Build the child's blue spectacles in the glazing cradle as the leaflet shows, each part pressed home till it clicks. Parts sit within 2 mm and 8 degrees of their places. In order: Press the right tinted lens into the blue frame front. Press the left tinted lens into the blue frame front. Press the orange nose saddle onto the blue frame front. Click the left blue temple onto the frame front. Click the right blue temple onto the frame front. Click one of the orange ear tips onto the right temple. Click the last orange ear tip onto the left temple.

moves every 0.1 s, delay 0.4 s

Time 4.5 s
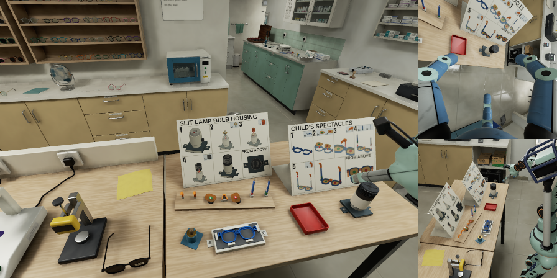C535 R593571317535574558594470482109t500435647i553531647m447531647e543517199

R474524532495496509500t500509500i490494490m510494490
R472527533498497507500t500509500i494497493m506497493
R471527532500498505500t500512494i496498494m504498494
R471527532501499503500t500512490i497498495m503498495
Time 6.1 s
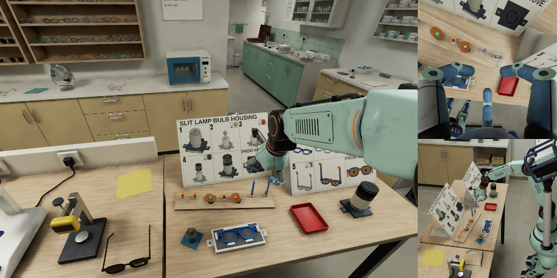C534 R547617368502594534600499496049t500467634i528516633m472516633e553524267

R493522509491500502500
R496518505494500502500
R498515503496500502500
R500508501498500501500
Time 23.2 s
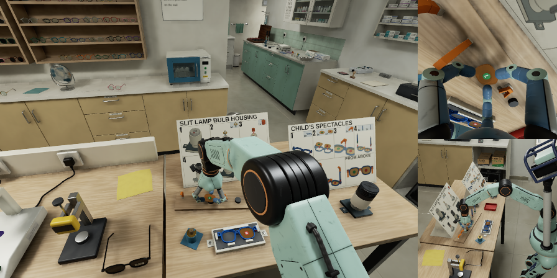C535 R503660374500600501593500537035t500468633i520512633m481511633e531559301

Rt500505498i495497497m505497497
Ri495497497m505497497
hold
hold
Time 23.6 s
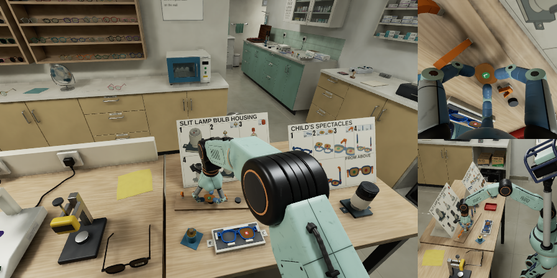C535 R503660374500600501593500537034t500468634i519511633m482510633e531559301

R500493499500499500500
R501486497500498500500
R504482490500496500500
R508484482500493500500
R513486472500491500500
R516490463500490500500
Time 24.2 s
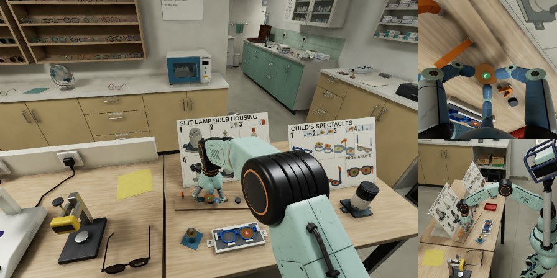C535 R503659374500600501593500538034t500468633i519511633m482511633e531559300

R519494457500488500500
R520498454500487500500
R519502456499488499500
R517506460499489499500
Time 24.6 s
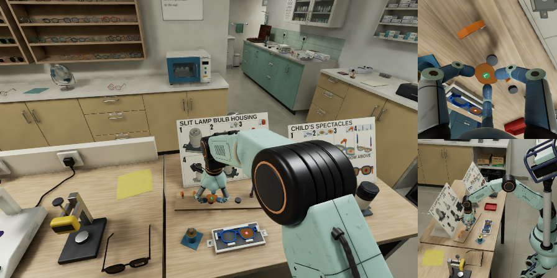C535 R507652366500600501588500547034t500468634i519511633m482511633e534548294

R514510469499490500500
R511511477499492500500
R507512486500495500500
R503512492500496500500
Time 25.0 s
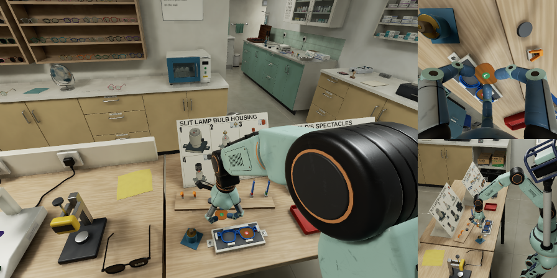C535 R514651349499600502579499561034t500468634i519511633m482511633e539535282

R501508496
hold
hold
hold
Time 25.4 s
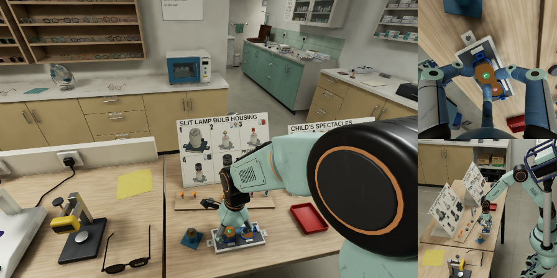C535 R520656336499600502570499572034t500468634i519511633m482511633e542531277

R500501501499501500500
R499501502498502501500
R498502502
R499504501499500501500
R500505500
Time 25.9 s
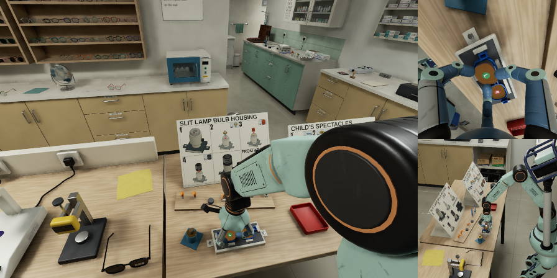C535 R520657335499600502568499573034t500468634i519511633m482511633e541532278

R501505500
hold
R500500500
hold
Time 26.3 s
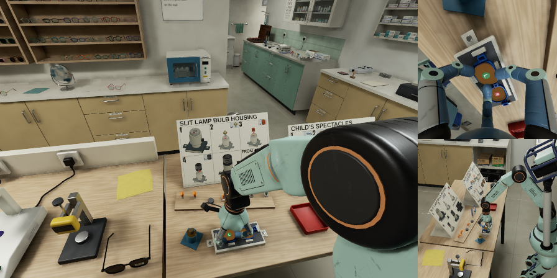C535 R520659335498600499570502572034t500468634i519511633m482511633e541533280

hold
hold
hold
hold
Rt500503498i497498498m503499498
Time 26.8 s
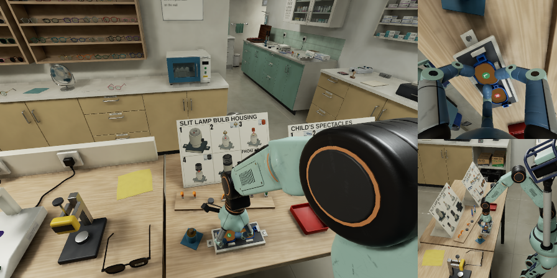C535 R520659335498600499570502572034t500468633i519511633m482510633e541533280

Rt500501500i499500500m501500500
Rt500498502i502501500m498501500
Rt500497504i503502500m497502500
hold
Rm498501500
Rt500496502
hold
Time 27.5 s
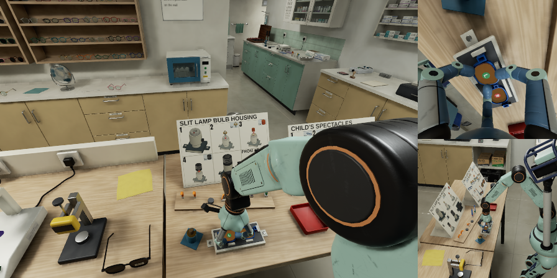C535 R520659335498600499569502572035t500468634i520512633m481511633e541533280

R499501499t500495502
R497498497
R497497496t500496500
R498498498t500502498i504502500m495503500
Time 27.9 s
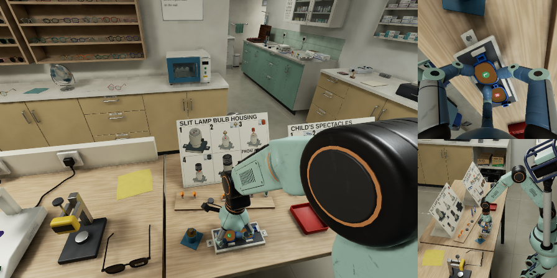C535 R520659335497600499569502572039t500467635i522513633m479512633e541533280

Rt500506496
Rt500506497
R500500500
R500500500500500499500t500509500i491495500m509495500
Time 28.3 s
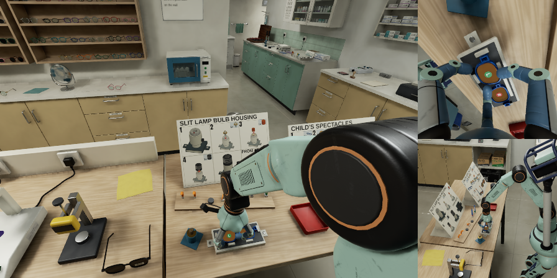C535 R519658334498600499570502572042t500463637i522513633m479512633e541532279

R499499500500500498500t500511500i489494500m511494500
R499499500500500497500t500513500i489494500m511494500
Rt500501499i498498498m502499498
Rt500505496i492495494m508495494
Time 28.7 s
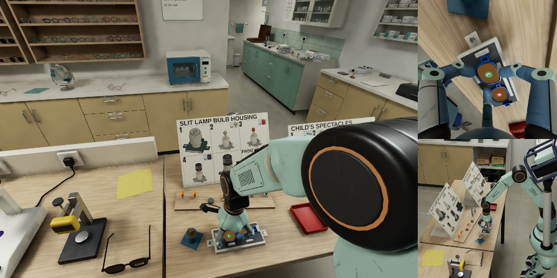C535 R519658334498600499570502572044t500469633i526515633m474515633e541532279

Rt500501500i498498500m502498500
Rt500502501
Ri502501502m498501502
Rt500506497i492496495m508496495
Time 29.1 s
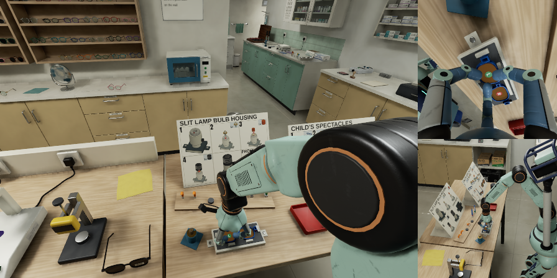C535 R519658334501600499570500572021t500481633i516509633m484509633e540533279

Rt500502500i500501500m500500501
R500501500t500502499i497498499m503499499
R500504500t500499502i504502503m496502503
R500506500
R500506500
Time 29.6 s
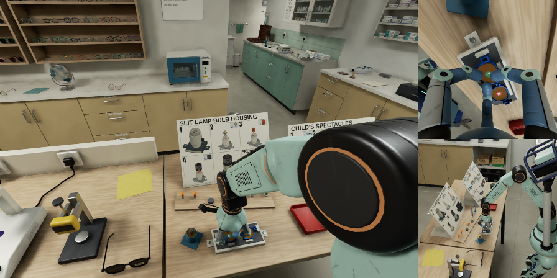C535 R519658334501600499570500572013t500484632i512507631m488507631e540533279

R500505500
R500507500
R500509500
R500511500t500499501m499501501
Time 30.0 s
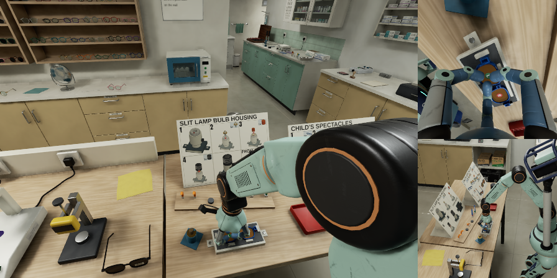C535 R519659334501600499570500572013t500485632i512507632m488507632e540533280

R501512500
R500500501i502501502
R500500500t500501501i499499500m502499500
Rt500503498i495497497m505497497
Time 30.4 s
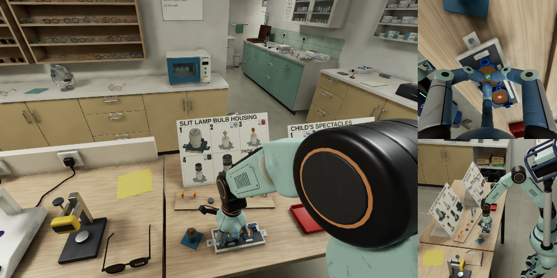C534 R518660335501600500570500572013t500485631i513507631m487507631e540534281

Rt500504498i494497497m506497497
Rt500503499
Rt500502500m502498499
R500499500t500492503i509505504m491505504
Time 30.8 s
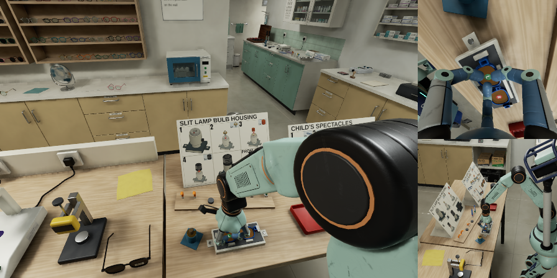C535 R519660335501600499570500572014t500485632i513508632m487508632e540534280

R500494500t500481503i519511504m481511504
R501489502t500481502m483510503
R501489510t500489500
R501490518i504502500
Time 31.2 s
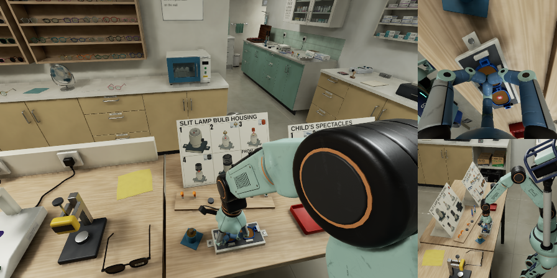C535 R519660334501600499570500572003t500489630i508505629m492505629e540534280

R501492521
R501493520
R501494517t500501500
R501496513
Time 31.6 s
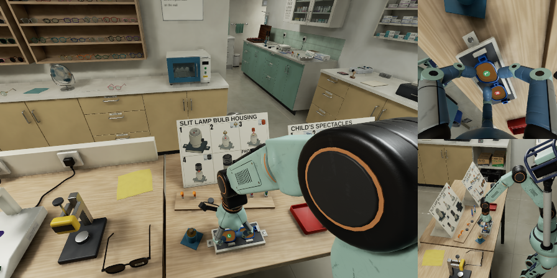C534 R519657336501600499570500572043t500470633i525515633m475514633e540533279

R501498508
hold
hold
hold
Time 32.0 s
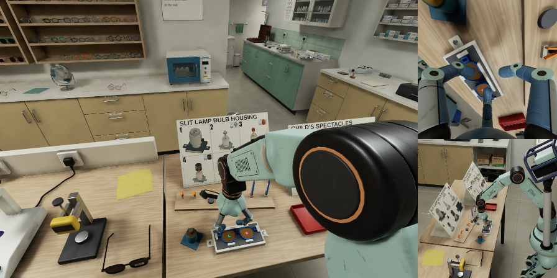C535 R519653345501600499570500572045t500469632i526515633m474515633e541535282

Rt500498501i502501501m498501501
Rt500489509i510506509m490506509
Rt500473515i526515515m474515515
Rt500462513i533519513m467519513
Rt500464505i529517505m471517505
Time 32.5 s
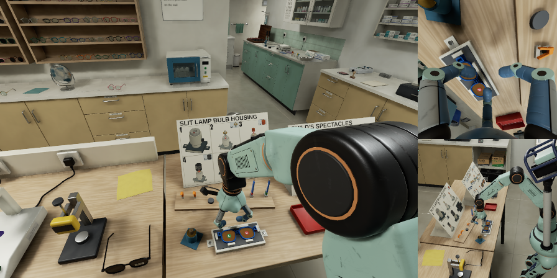C535 R520653347501600499570500572044t500470632i526515633m474515633e541536283

Rt500476499i521512499m479512499
Rt500488498
hold
hold
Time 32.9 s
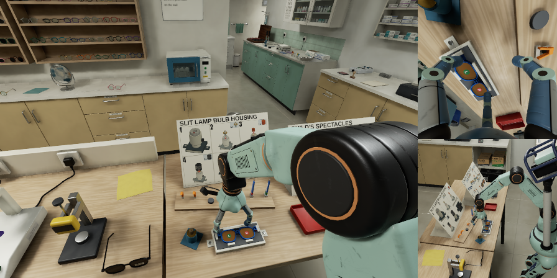C535 R520653347501600499570500572112t500436649i556532649m444532649e541536283

R500497503500494500500t500511500i491495500m509495500
R499495506501487500500t500513500i490494500m511494500
R499495509501482500500t500511499i491495499m509495499
R499494512500479499500t500507499i492495499m508495499
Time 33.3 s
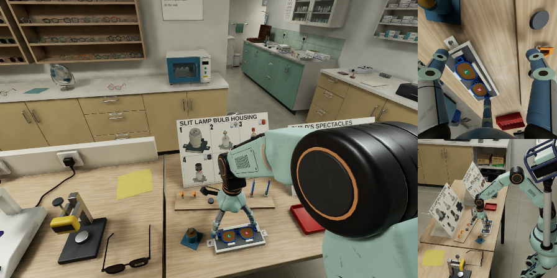C535 R520653347501600499570500572142t500418647i571541647m429541647e541536283

R499494516500475499500t500505500i491495500m509495500
R499495518501471500500t500505500i490494500m510494500
R499496518501470500500t500505500i490494500m510494500
R499495519501470499500t500507500i490494500m510494500
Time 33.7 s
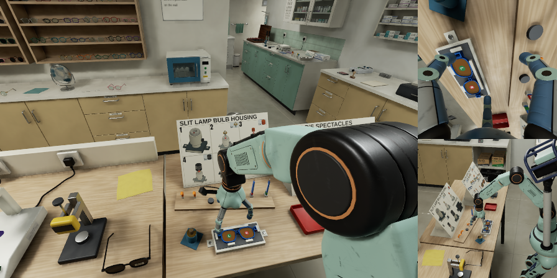C535 R519651350501600500553499585121t500432647i560534647m440535647e541536284

R499495519501469499500t500508500i490494500m510494500
R498497519501469499500t500508500i490494500m510494500
R498497519501470499500t500508500i490494500m510494500
R499497519501470499500t500508500i489494500m510494500
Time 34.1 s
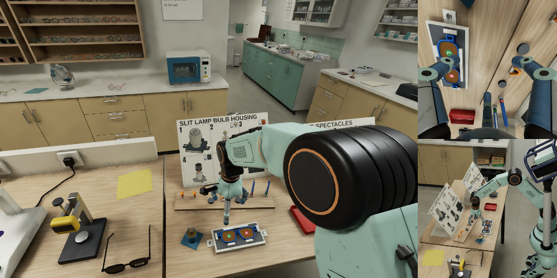C535 R519648358501600501511498599098t500439647i548527647m452528647e540539287

R499498519501469500500t500509500i489494500m511494500
R499499519500470500500t500512500i489494500m511494500
R499500518500472499500t500512500i489494500m511494500
R499501517501474499500t500512500i495497500m505497500
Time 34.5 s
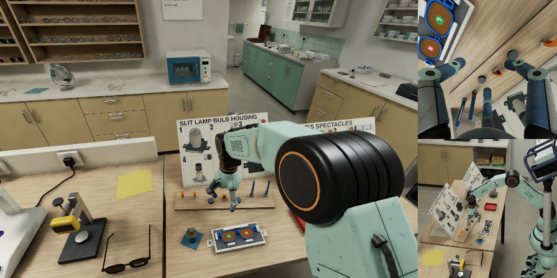C535 R518647367501600503464498593073t500449647i536520647m464521647e539543290

R499502513501479500500t500512500i495497500m505497500
R499503509501483500500t500512500m504498500
R500504506501487500500t500503499i494497498m506496498
R500504504501491500500t500510496i484491493m516491493
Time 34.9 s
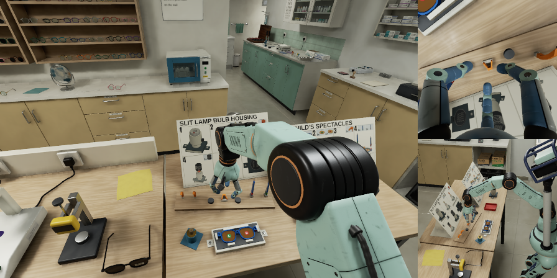C535 R518646375501600504427498569044t500463647i523513647m477514647e539549295

R500503502500495500500t500503499i496498498m504498498
Rt500509497i492495496m508495496
R500500500t500499503i508505504m492505504
Rt500498502
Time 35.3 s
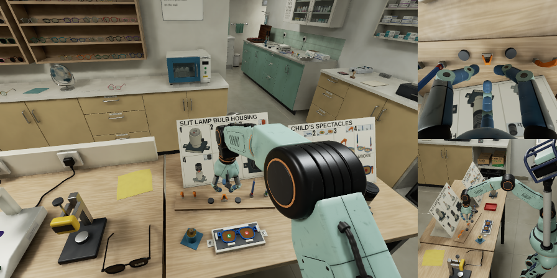C535 R517648379499600505413497549028t500474646i518510646m482510646e539552298

R500501500
R500507501
R499514501
R499518501501500499500i501500500m499500500
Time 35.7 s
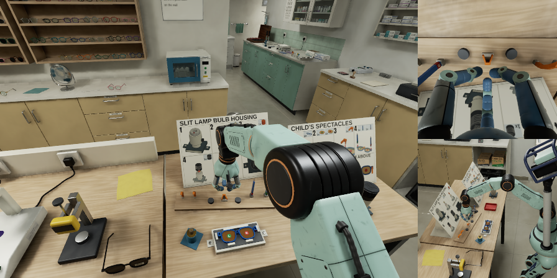C535 R517648379499600505412497547018t500480646i513508645m486508645e539553298

R499517501
R499514501
R500511501500501500500
R500506500
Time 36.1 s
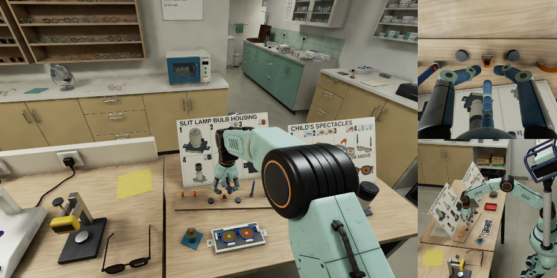C535 R517652379500600505412497547027t500478646i518511647m481511647e538554299

R500502500
hold
hold
Rt500504500i495497500m505497500
